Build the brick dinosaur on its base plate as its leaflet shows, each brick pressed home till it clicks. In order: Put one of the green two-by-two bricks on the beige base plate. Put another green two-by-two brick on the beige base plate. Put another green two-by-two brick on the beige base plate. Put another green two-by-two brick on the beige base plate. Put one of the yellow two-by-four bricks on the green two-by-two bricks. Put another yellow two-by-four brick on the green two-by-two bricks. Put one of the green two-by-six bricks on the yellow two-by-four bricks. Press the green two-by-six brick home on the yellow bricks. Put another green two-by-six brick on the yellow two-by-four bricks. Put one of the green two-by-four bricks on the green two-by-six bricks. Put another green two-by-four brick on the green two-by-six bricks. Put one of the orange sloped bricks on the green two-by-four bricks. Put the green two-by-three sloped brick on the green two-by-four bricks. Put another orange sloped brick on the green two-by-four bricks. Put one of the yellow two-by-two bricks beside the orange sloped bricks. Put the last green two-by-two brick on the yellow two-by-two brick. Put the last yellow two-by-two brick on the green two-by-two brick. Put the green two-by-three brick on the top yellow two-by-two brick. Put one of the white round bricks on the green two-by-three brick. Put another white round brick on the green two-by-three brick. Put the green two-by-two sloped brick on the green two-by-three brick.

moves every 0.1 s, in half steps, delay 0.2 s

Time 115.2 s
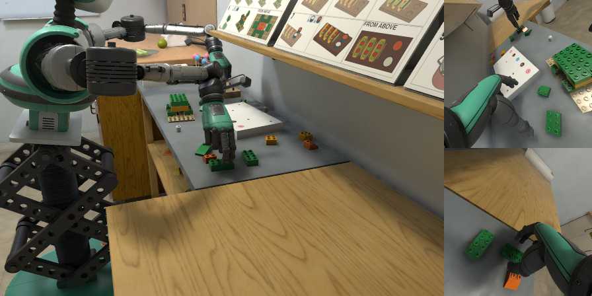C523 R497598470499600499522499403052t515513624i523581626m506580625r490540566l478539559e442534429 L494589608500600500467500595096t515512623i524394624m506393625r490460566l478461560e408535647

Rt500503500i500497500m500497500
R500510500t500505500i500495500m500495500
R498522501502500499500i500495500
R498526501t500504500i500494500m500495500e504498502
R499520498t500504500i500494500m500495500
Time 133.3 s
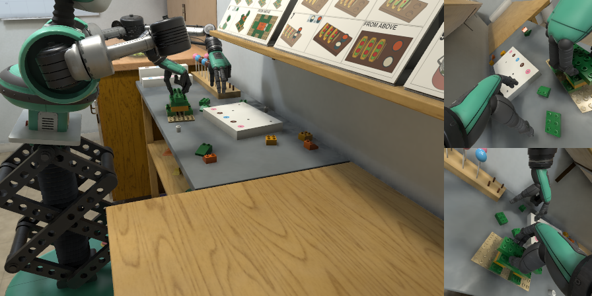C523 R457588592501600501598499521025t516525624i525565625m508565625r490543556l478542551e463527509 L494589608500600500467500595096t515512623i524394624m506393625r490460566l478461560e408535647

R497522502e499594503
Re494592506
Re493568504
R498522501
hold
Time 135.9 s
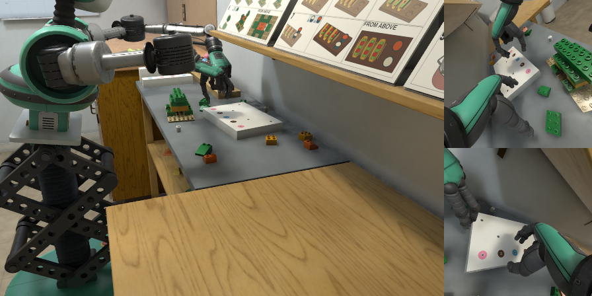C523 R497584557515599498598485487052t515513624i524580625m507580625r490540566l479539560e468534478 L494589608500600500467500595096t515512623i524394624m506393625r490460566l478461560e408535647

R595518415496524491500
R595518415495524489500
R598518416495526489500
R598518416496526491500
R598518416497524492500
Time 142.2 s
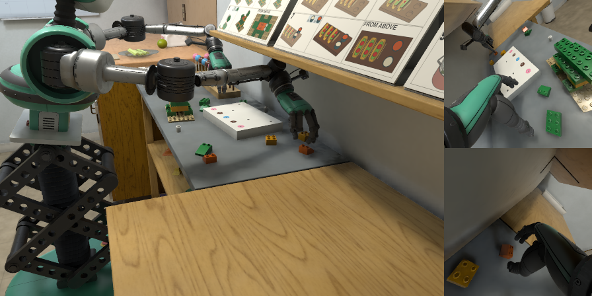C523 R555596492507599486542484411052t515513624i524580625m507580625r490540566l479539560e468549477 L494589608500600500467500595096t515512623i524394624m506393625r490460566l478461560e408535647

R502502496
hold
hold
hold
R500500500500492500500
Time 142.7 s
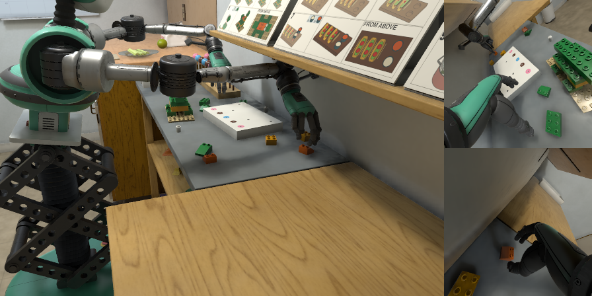C523 R556597491504599490534490406052t515513624i524580625m507580625r490540566l479539560e468549483 L494589608500600500467500595096t515512623i524394624m506393625r490460566l478461560e408535647

R503498501500482500500
R503498501500474500500
R503500501500474500500
R501500502500478500500
R501500502500484500500
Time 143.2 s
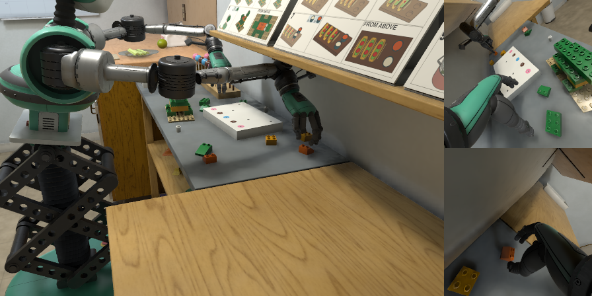C523 R557597491505599490541489409052t515513624i524580625m507580625r490540566l479539560e468549478 L494589608500600500467500595096t515512623i524394624m506393625r490460566l478461560e408535647

hold
R500500500501496502500
hold
R500498500500500500500
R500500500t500503500i500497500m500498500
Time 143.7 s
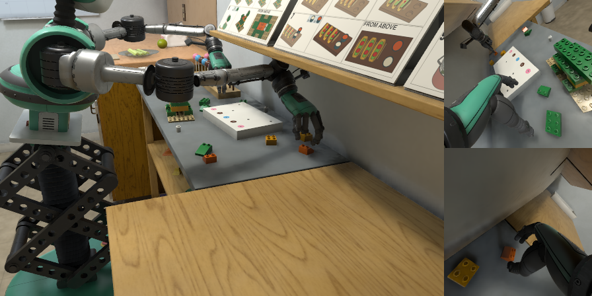C523 R557597491506599491554489416052t515513624i524580625m507580625r490540566l479539560e467549473 L494589608500600500467500595096t515512623i524394624m506393625r490460566l478461560e408535647

R499516498507500503500t500505500i500495500m500495500
R501532497513500509500i500495500
R501536497514500510500t500504500i500495500m500495500
R502530499509500506500t500504500i500495500m500496500
R499518498t500504500i500495500m500496500
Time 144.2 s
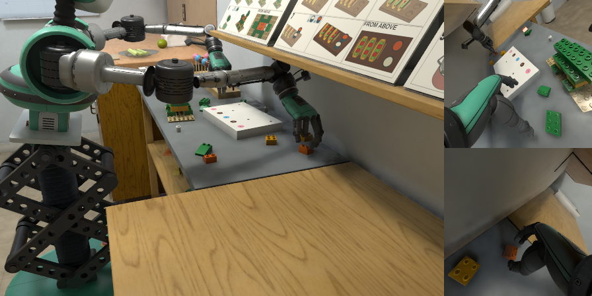C523 R557600491503600495554494416044t515517625i524576625m507576625r490540566l479539560e467550473 L494589608500600500467500595096t515512623i524394624m506393625r490460566l478461560e408535647

Rt500504500i500495500m500496500
Rt500504500i500495500m500496500
Rt500505500i500495500m500496500
Rt500505500i500495500m500496500
R498496501t499500500i500499500m500496500
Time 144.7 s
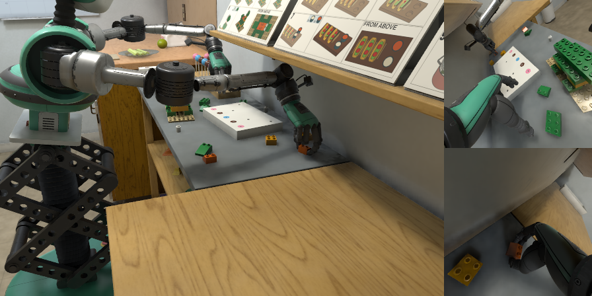C523 R557604491500600499554499416032t515523625i524568625m507570625r490540566l479539560e467551474 L494589608500600500467500595096t515512623i524394624m506393625r490460566l478461560e408535647

R490476511496498498500t501514496i499493498m499495498r500500499l500500499
R477458524491492494500t502529490i498486495m499489495r500500497l501500497
R451456550481484486500t504540483i497481493m499484493
R425466572472476478500m499483493r500500497
R408472590474470479500i497479493m499482493r500500497l501500498e495480470
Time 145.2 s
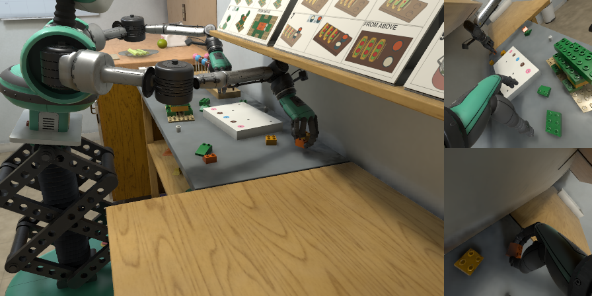C523 R555599494503600495557494418026t515526624i524566625m506568625r490540564l479539558e467550471 L494589608500600500467500595096t515512623i524394624m506393625r490460566l478461560e408535647

R402476596482468483500l500500498e500456488
R400478595493468493500i498479492r500500497l500500498e501448497
R400480593499468503500m500482492r500500497l500500498e501462502
R399482591504468509500
R401482594505468511500r500501498l500501498
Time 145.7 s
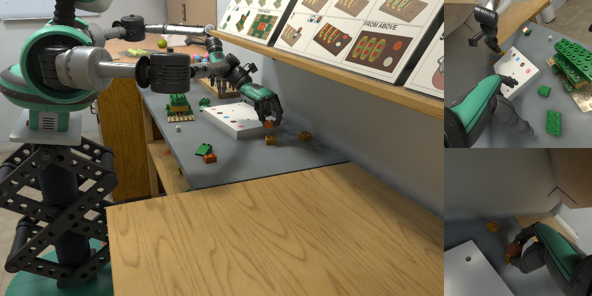C523 R532592517522596483573472438025t515527624i524566626m506568625r491540560l479539555e466543465 L494589608500600500467500595096t515512623i524394624m506393625r490460566l478461560e408535647

R402478596506468510500
R402478596505468511500e506470534
R401478594505468511500r499501499l500501499e506466539
R401478594505468511500
R401482594503466512500
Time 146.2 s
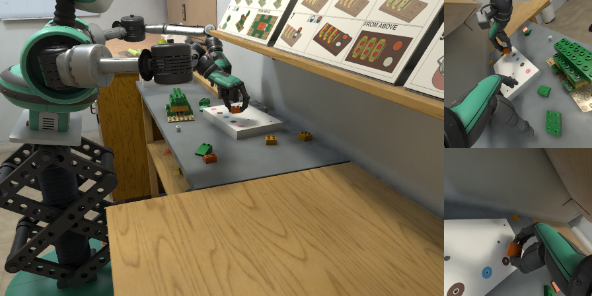C523 R507587540518598492590480460025t515526624i524566625m507568625r491541558l479540552e467538469 L494589608500600500467500595096t515512623i524394624m506393625r490460566l478461560e408535647

R404478595503466512500t505537484r500501499l500501499e503480560
R404478595503468512500e498466568
R403480593502468511500e496470572
R401482594500468512500e494482575
R404482595500468512500
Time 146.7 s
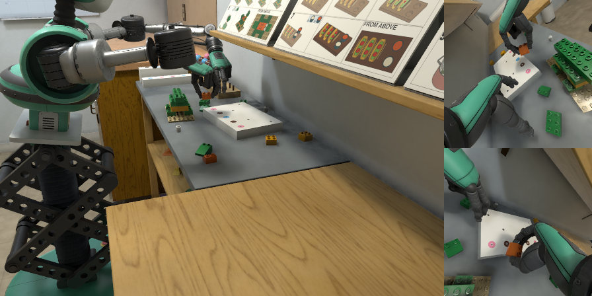C523 R483582565510599498599490487025t515526624i524566625m507567625r490542556l478542551e468531484 L494589608500600500467500595096t515512623i524394624m506393625r490460566l478461560e408535647

R413482587500470512500
R423490576501474509500
R443498556500480507500
R462504537500486504500
R480510517
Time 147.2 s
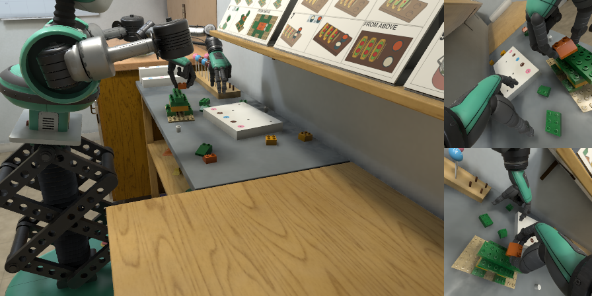C523 R460579587502600499599498513025t515526624i524566625m507567625r490542556l478542551e465528503 L494589608500600500467500595096t515512623i524394624m506393625r490460566l478461560e408535647

R493514507
R498510501
R500504500
hold
hold
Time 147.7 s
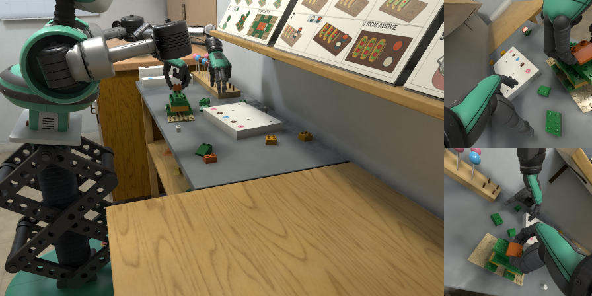C523 R457581590500600499599500517025t515526624i524566625m507567625r490542556l478542551e464530508 L494589608500600500467500595096t515512623i524394624m506393625r490460566l478461560e408535647

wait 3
R497500499496508498500
R494502499491516494500e486484530
R496504500491514494500e486476526
R500504500
R503502498
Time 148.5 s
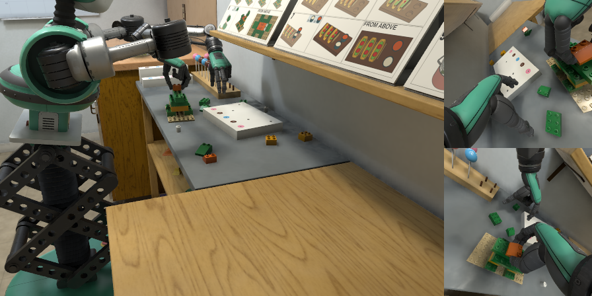C523 R456582590502600497599499512025t515526624i524566625m507567625r490542556l478542551e463528510 L494589608500600500467500595096t515512623i524394624m506393625r490460566l478461560e408535647

R504504495
R502504496
R503506498
R503508498
R503508498
